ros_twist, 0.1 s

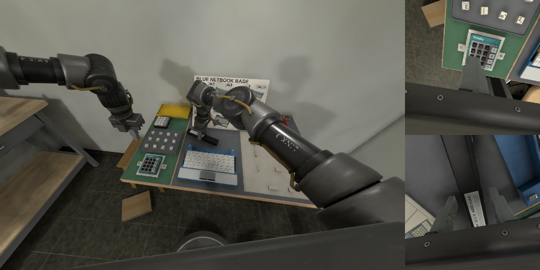R 649 -66 38, -6 4 -100, -82 57 8, 52. L 549 237 166, 0 0 -100, -25 -97 0, 0. Base. Camera 129 -9 613, 67 -7 -74, -11 -99 0

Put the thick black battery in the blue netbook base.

right_twist: {linear: {x: 0.000, y: 0.000, z: 0.000}, angular: {x: 0.00, y: 0.00, z: 0.00}}
right_gripper: {position: 0.052}
left_twist: {linear: {x: 0.000, y: 0.000, z: 0.000}, angular: {x: 0.00, y: 0.00, z: 0.00}}
left_gripper: {position: 0.001}
cmd_vel: {linear: {x: 0.000, y: 0.000}, angular: {z: 0.00}}
